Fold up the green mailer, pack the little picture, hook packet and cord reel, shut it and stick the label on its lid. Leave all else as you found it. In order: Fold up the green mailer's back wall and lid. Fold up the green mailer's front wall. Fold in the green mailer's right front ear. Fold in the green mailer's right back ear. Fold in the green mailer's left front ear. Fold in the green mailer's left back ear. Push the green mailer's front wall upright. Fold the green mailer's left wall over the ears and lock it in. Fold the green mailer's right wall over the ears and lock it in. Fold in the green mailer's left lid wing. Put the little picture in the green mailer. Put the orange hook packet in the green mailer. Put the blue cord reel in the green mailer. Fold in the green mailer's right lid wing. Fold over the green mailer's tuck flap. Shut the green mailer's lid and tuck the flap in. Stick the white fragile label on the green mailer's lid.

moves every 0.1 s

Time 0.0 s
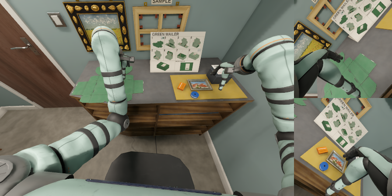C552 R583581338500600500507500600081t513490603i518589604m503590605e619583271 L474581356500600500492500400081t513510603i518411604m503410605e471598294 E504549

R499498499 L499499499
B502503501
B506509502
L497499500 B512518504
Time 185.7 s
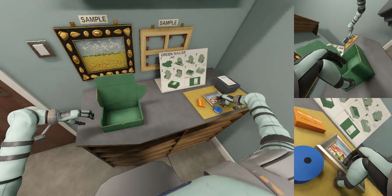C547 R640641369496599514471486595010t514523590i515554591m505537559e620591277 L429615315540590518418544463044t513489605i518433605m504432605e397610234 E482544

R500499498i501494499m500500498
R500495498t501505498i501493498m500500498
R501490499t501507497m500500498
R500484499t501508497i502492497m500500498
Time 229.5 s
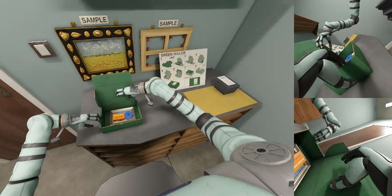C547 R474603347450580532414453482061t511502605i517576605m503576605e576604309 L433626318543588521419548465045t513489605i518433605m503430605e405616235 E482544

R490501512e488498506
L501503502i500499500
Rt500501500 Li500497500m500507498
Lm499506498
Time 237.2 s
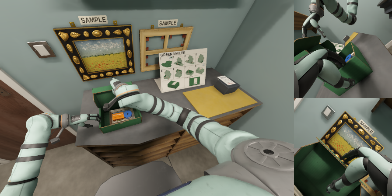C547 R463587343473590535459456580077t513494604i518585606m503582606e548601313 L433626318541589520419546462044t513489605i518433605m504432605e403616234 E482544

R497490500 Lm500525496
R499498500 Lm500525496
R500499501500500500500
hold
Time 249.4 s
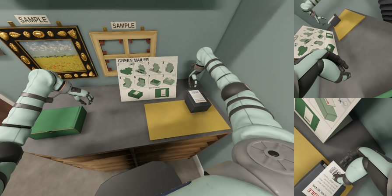C547 R584613382510576436488565575029t513518604i517560605m504561605e590568320 L419611340496600499405496468009t513471604i518450605m503450605e395585266 E482544

B499491502
hold
hold
hold
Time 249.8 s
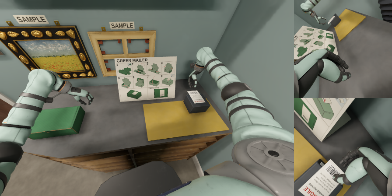C547 R584612382511576436488565575029t513518604i517560605m504561605e590568320 L419611340497600499405496468009t513471604i518450605m503450605e396585266 E482544

hold
hold
R506511500500501500500
R509522500500502501500
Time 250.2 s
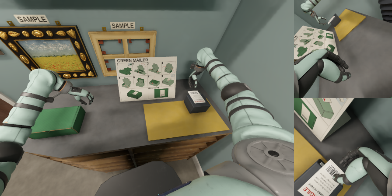C547 R586614382510576436488565575029t513518604i517560605m504561605e590569320 L419611341496600499405496468009t513471604i518450605m503450605e396585266 E482544

R506522498
R502516496t500502500i500498500m500498500
R500508493501500499500i500499500m500499500
R500502489t500507499i500496499m500498500
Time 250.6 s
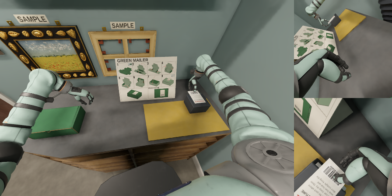C547 R588622381509576436489564576027t513519604i517559605m504559605e591572319 L419611341497600499405496468009t513471604i518450605m503450605e397585266 E482544

R501498489t500503500i500496500m500496500
R501496492t500503500
R500495495t500502501i500497501m500496501
R500495497i500496500m500496500 L499499499
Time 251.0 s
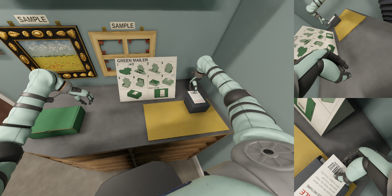C547 R588622379509577436489564576020t513523604i517555605m504556605e595573316 L419611341497600499405496468009t513471604i518450605m503450605e396585267 E482544

Rt500503500i500495500m500495500
Rt500504500i500495500m500494500
Rt500505500i500495500m500495500
Ri500495500m500495500
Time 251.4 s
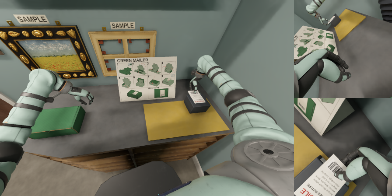C547 R588622378509577436489564576010t513527604i517550605m504550605e596573316 L419611341497600499405496468009t513471604i518450605m503450605e397585266 E482544

R499497498t500504500i500494500m500495500
R499495496t500505500i500495500m500495500
R500490491t499500500i500494500m500495500
R501484485t500505498i500495498m500499499
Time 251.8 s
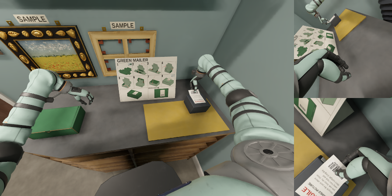C547 R588620378509577437489564576003t513530605i517547606m504545606e597573315 L419611340497600498405496468009t513471604i518450605m503450605e396585266 E482544

R503480478t501510496i500492496m500498498
R503476476t502515494i499491495m500498498
R503474476
R503473475t501512495i499493496
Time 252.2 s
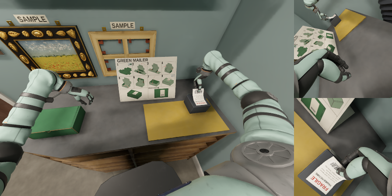C547 R589612370509577437489564576000t513534603i517542605m504544604e607569308 L419611340497600499405496468009t513471604i518450605m503450605e396585266 E482544

R503473476
R503474477i500492496m500496498
R502473481t502510496
R501474486
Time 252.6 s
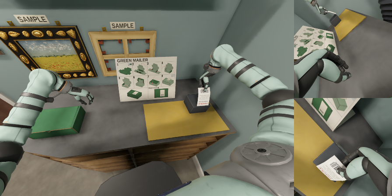C547 R590599360509577437489564576000t513535603i517543604m503544604e615560302 L419611341497600498405496468009t513471604i518450605m503450605e396585267 E482544

R500484492
R500494496
hold
hold
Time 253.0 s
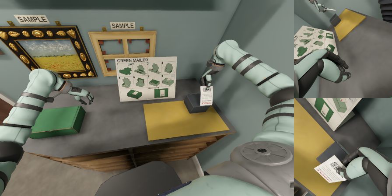C547 R591596358509577437489564576000t513535603i517543604m503544604e617557301 L419611341497600499405496468009t513471604i518450605m503450605e397585267 E482544

hold
B501506500
B503517500
R496496498500500500500 B505529500
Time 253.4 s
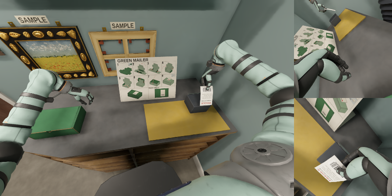C547 R590596358509577436489564576000t513535603i517543604m503544604e614557300 L418611341496600499405496468009t513471604i518450605m503450605e394585266 E482544

Rt501509496 B506539500
B507549500
B509556501
B510560501
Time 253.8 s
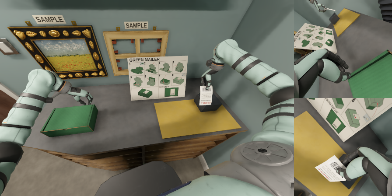C547 R590595358509577436489564576000t513535602i517543604m503544604e616557301 L418611341497600499405496468009t513471604i518450605m503450605e396585266 E482544

B510563500
B510563500
B509561500
B509556500
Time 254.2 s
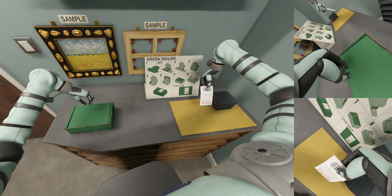C547 R591596358509576436489564576000t513535602i517543604m503544604e617557301 L419612341497600499405496468009t513471604i518450605m503450605e397585266 E482544

B508549500
Rt501509497m501495497 B506541501
B505531501
B503519500
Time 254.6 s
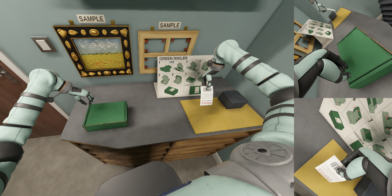C547 R591595358509577436489564576000t513535603i517543604m504543604e619557301 L420612341497600499405497468009t513471604i518450605m503450605e398585267 E482544

B501507500
hold
hold
hold
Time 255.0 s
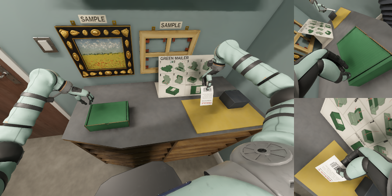C547 R591596358509577436489564576000t513535603i517543604m504543604e616557301 L419611341496600499405496468009t513471604i518450605m503450605e396585267 E482544

hold
hold
hold
hold
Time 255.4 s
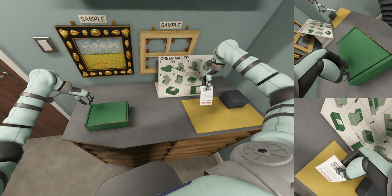C547 R591595358509577436489564576000t513535603i517543604m504543604e617557301 L419612341497600499405496468009t513471604i518450605m503450605e397585267 E482544

hold
hold
R476497495501485501500 L502498500
R451496492501471501500 L502498501
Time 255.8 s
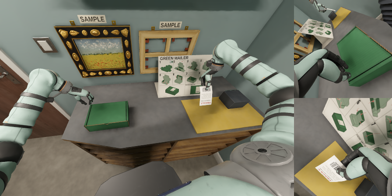C547 R587595358514577438481564575000t513535603i517543604m504543604e615558302 L419611341496600499405496468009t513471604i518450605m503450605e396585267 E482544

R443496491501466501500 L500499501
R443495491502466502500e477515522
R444495490502466502500e474517522
R445496490501465502500 L501498498
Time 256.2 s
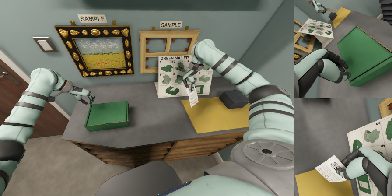C547 R563594355542579454446562557000t513535603i517543604m504543604e607563310 L420611341497600498405496468009t513471604i518450605m503450605e397585267 E482544

R445496490501465502500
R445496489502466502500e467504522
R446496489502466502500
R447496489501466502500i500493497
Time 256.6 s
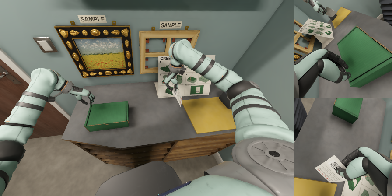C547 R543594352556580480424560527000t513535603i517543604m504543604e592565320 L420611341496600499405496468009t513471604i518450605m503450605e397585267 E482544

R447496489501466502500e460502518
R448497489501466502500
R449498488501464502500e458503513
R449500487501461502500e456504510
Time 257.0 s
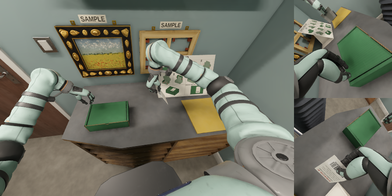C547 R517593348556582516421558479000t513535603i517543604m504543604e575566327 L420611341497600499405496468009t513471604i518450605m503450605e397585267 E482544

R449501487500460501500e455503507
R450501487500460500500e455501504
R450501487500460501500e454503501
R451500488500460501500e455503498
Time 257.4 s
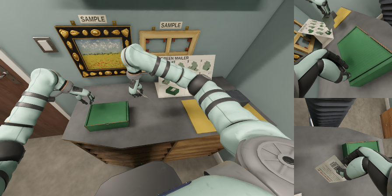C547 R493594344536582545447557437000t513535603i517543604m504543604e555566329 L420611341497600499405496468009t513471604i518450605m503450605e398585267 E482544

R451500488500460501500e455503495
R451501489500459501500e456502492
R452503490501459501500e457504489
R452504490501462501500e457504486
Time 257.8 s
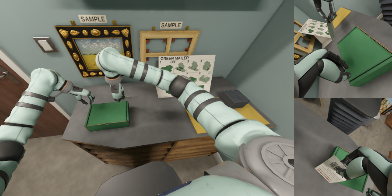C547 R470595340503582557494557418000t513535603i517543604m504543604e536567326 L421611341497600499405496468009t513471604i518450605m503450605e398585267 E482544

R452509490500475501500e458498484
R456513492500489501500e460496482
R474513495
R493514497
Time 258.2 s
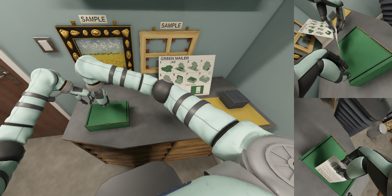C547 R452601337489583555513556419000t513535603i517543604m504543604e520566319 L421612341497600499405497468009t513471604i518450605m503450605e398585267 E482544

R503516494502500502500
R505518489503500501500 L505498500
R505519486503500501500 L517501500
R503519484504500501500 L530505500
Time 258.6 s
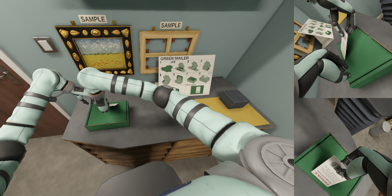C547 R452609333488580558513560421000t513535603i517543604m504543604e522573318 L424612342497600499405496468009t513471604i518450605m503450605e399586268 E482544

R503520485505500501500 L536506500
R504520487506500501500 L538507500
R504519489506500501500 L537508500
R503517491504500501500 L536509498
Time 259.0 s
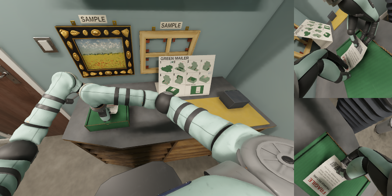C547 R453618328487575565512567426000t513535603i517543604m504543604e524581316 L439616342496600499405496468009t513471604i518450605m503450605e404590270 E482544

R502510495 L534512492
R501502498501500500500 L529515488
Rt500510496m500494496 L517515490
L507513495e507512495
